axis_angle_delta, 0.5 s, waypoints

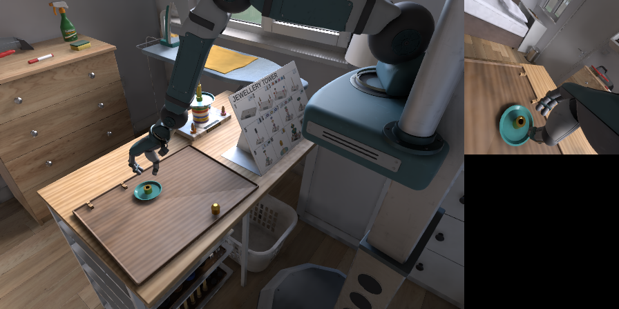R 564 348 911, 0 -1 -100, 83 56 0, 34, tips 15 23 124, 24 71 125, 7 71 125. Base. Camera -139 668 1534, 56 -56 -61, -71 -71 0

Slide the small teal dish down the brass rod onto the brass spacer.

position: -0.5 1.2 -4.1; rotation: 0.39 0.00 0.92 0.8; gripper: 3.4; thumb: 0.0 0.0 0.0; index: 0.0 0.1 0.0; middle: 0.0 0.0 0.0
base: 0.0 0.0 0.0
